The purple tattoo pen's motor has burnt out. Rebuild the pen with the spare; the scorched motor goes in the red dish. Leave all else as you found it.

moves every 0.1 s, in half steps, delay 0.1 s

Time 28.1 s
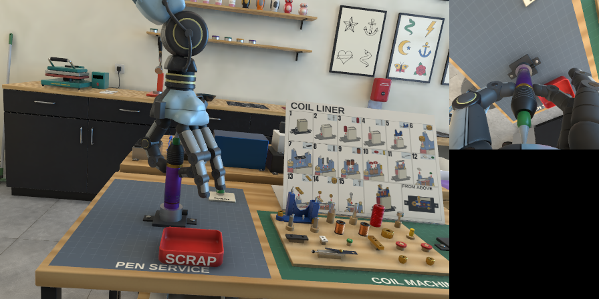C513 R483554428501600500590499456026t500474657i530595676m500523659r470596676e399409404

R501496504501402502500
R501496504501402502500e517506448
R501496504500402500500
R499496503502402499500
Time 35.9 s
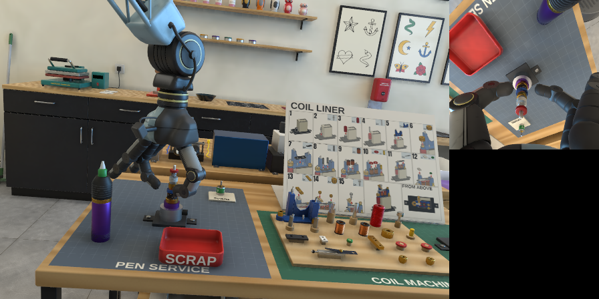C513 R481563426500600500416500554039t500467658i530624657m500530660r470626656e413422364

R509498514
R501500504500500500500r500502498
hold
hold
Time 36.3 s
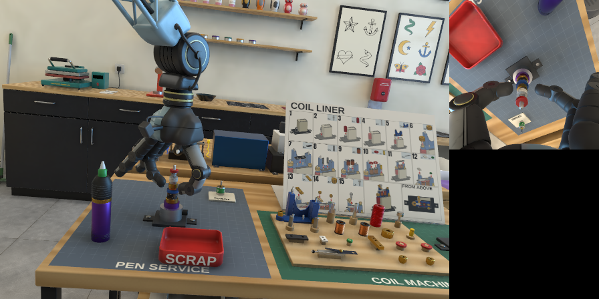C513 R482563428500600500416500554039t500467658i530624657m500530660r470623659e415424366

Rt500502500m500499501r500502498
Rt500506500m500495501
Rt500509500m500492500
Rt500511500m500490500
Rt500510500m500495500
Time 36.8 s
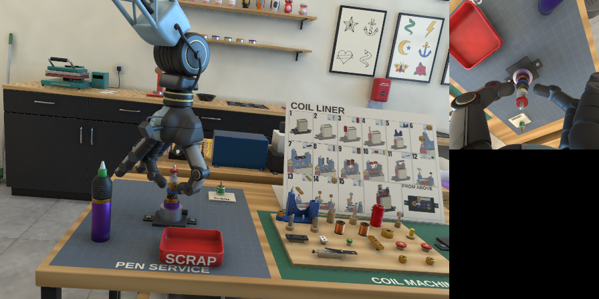C513 R482563428500600500416500554027t500473658i530624657m500524660r470622659e415424366

Rm500495500
Rt500496499i500500499m500498499
Rt500499497i500498502m500493497r500500499
Rt500503495i500495504m500488493r500497503
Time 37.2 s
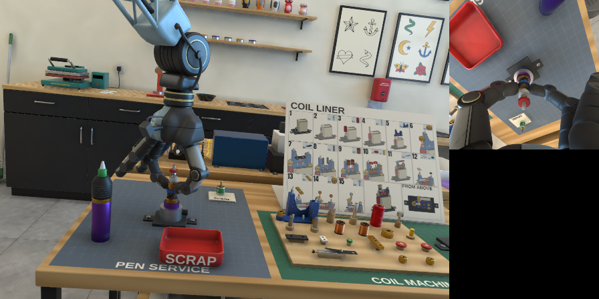C513 R483563428500600500416500554018t500478659i530624658m500519660r470622659e415424366

Rt500511494i500493505m500481490r500494505
R500496500i500491507m500483492r500493505
R500492500t500512495i500492506m500483492r500492506
R500486500t500513494i500492505m500483491r500493505
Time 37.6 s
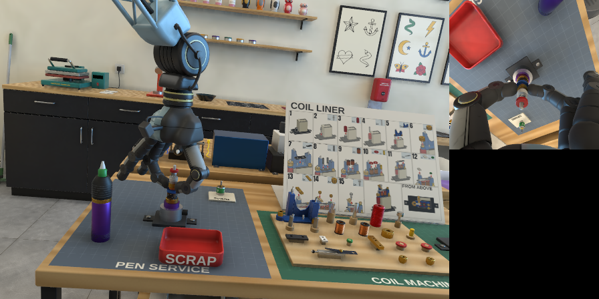C513 R482563428500600500416500554016t500476658i530614665m500516659r470614666e414424366

R500482500i500492505r500493505
R500480500i500492505r500495503e495494491
R500480500i500492505
R500484500
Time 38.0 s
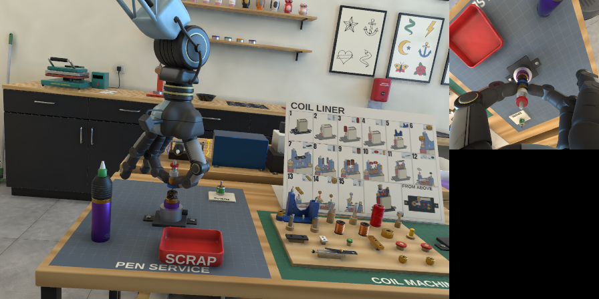C513 R482559428500600500416500554016t500476658i530606671m500516659r470607671e413422365

R500490500t500511494m500484492r500497502
Ri500498501r500496502
R500498500m500485492
hold
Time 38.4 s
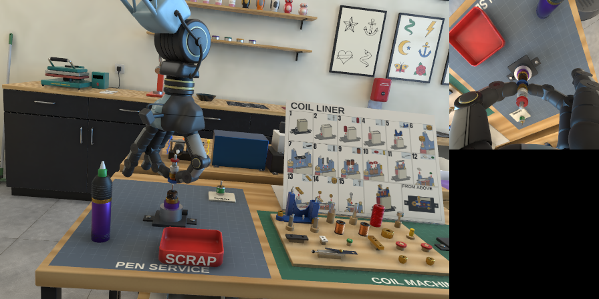C513 R483557428500600500416500554016t500476658i530600675m500516660r470603673e413421365

Rt500510494i500499500m500486492r500497501
Rt500510495r500497502
Ri500498500m500487493r500496502
R504500507i500497501
R509502514
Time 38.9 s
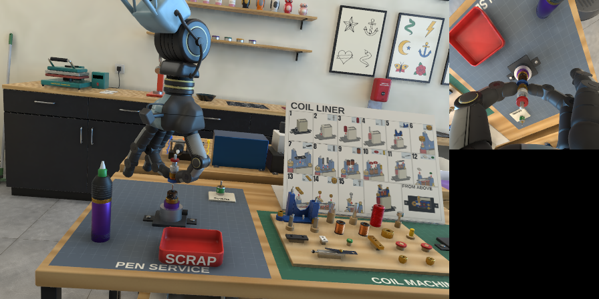C513 R483557429500600500416500554016t500476658i530597675m500516660r470598675e413422365

R517504528
R525504540
R534504554
R537506566t500509495i500499501r500499500
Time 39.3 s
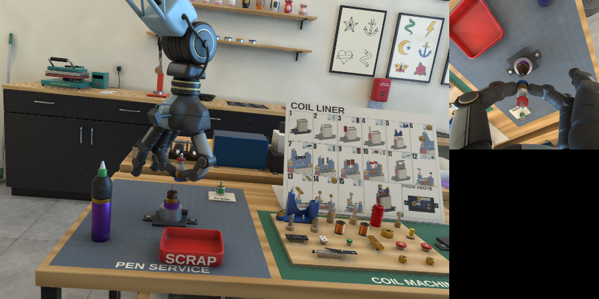C513 R487558436500600500416500554016t500476658i530596676m500516660r470597676e417427371

R541506571
R543506572r500498500
R543506572i500499500
R542508573
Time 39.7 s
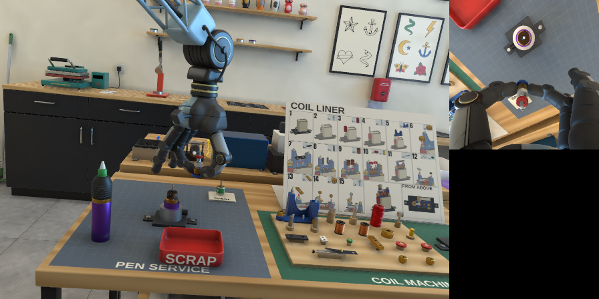C513 R496559451500600500416500554016t500476658i530595677m500516660r470595676e423437383

R541508571
R542506567
R537504558
R527504546
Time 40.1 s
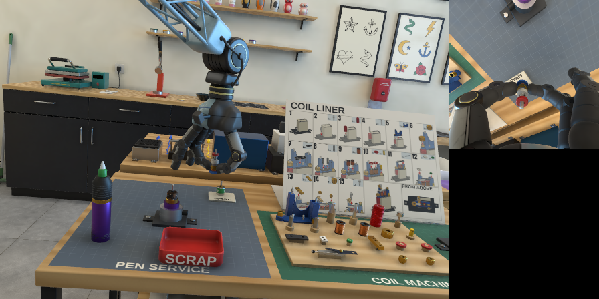C513 R505560464500600500416500554016t500476658i530594676m500516660r470594676e426446393

R518504532
R512500519
hold
hold
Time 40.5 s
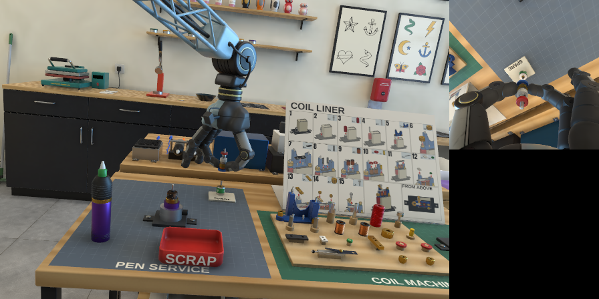C513 R509561472500600500416500554016t500476658i530594676m500516660r470594676e427453401

hold
R500500500
R500502500
R500508500
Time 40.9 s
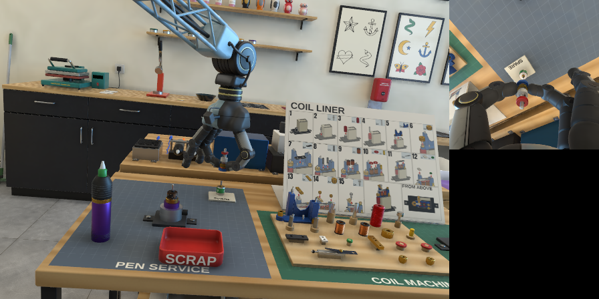C513 R509561472500600500416500554016t500476658i530594676m500516660r470594676e427452401

R500516500
R501526502e506518500
R499530503e508522500
R498528501
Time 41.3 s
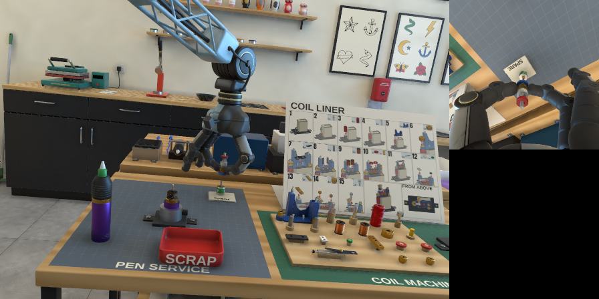C513 R509564473500600500416500554016t500476658i530594676m500516660r470594676e428455401

R499522498
R499516498
R500514500
R500510500
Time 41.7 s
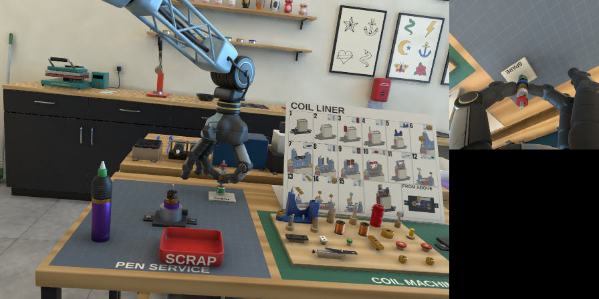C513 R509570472500600500416500554016t500476658i530594676m500516660r470594676e429458401

R500508500
hold
R500502500
hold
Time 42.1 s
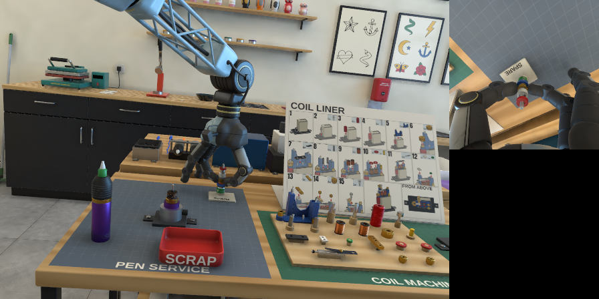C513 R509572473500600500416500554016t500476658i530594676m500516660r470594676e429459401

hold
hold
R500502500
R500506500t500507496m500490495
Rt500502499m500497499
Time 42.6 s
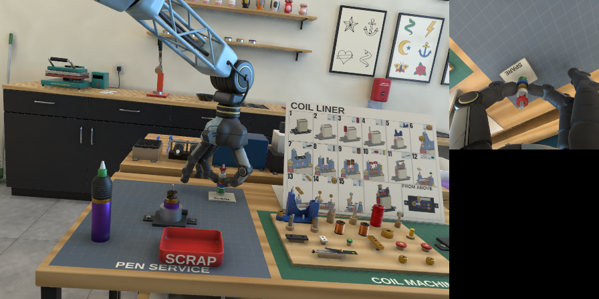C513 R509572473500600500416500554016t500476658i530594676m500516660r470594676e429459401

Rt500499500m500501500
hold
Rt500498500m500502500
Rt500498500m500502500
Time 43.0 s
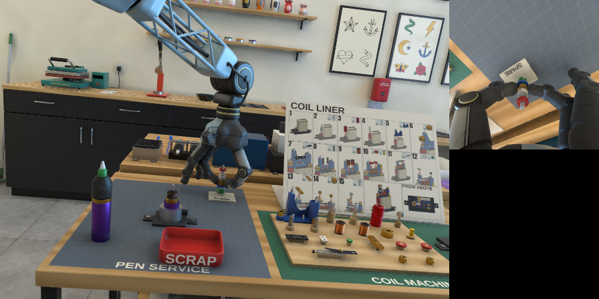C513 R509573473500600500416500554018t500475658i530594676m500517660r470594676e429459401

Rt500496500i500502499m500504500r500502499
Rt500495500i500515492m500508500r500514493
Rt500493500i500520489m500510500r500517491
Rt500495500i500520488m500508500r500520488
Rt500498500i500515489r500517488
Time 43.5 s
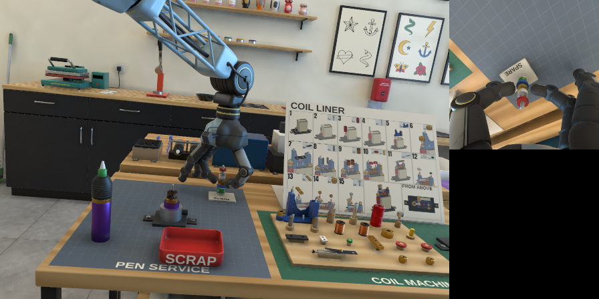C513 R509573473500600500416500554032t500470658i530610668m500526660r470608669e429459401

Ri500511491r500512491
Rr500508494
hold
Rt500499500i500502498m500501500
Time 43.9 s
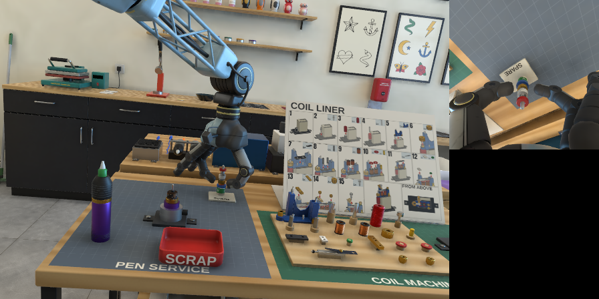C513 R509572473500600500416500554036t500469658i530623658m500528660r470624657e429459401

R500494500t500496500m500505500
R500484500t500492503m500508503
R500472500t500493504m500508505
R499466498
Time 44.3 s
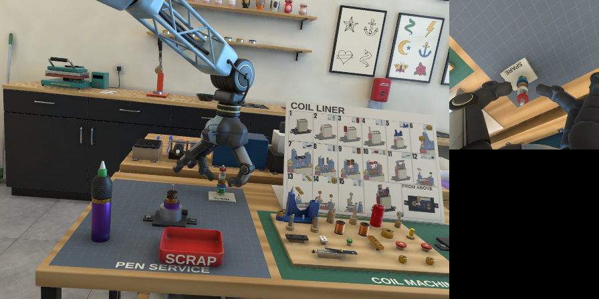C513 R509570473500600500416500554046t500464659i530624657m500534662r470624657e429458401

R499470498
R500478500
hold
hold
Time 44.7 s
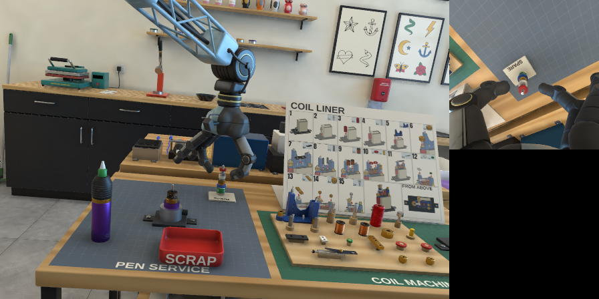C513 R509565473501600500416500554053t500461662i530624657m500538665r470624657e428455401

hold
Rt500497502m500502502
Rt500487510m500514509
Rt500470515m500533514
Rt500458513m500544511
